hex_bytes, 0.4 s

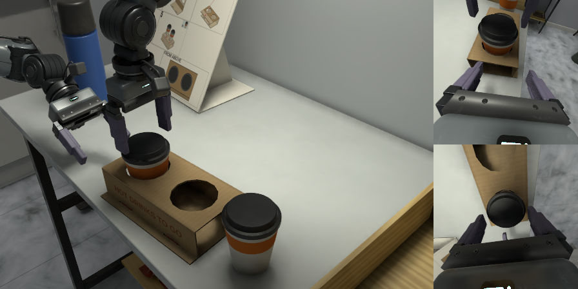R -149 438 685, 0 100 0, -68 0 -73, 90. L -245 493 733, 62 53 -58, -68 0 -73, 94. Base. Camera 579, -2 56 83, 100 3 0

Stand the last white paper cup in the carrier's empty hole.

B5B80F75E8008008000A2800800800800800800000800800800
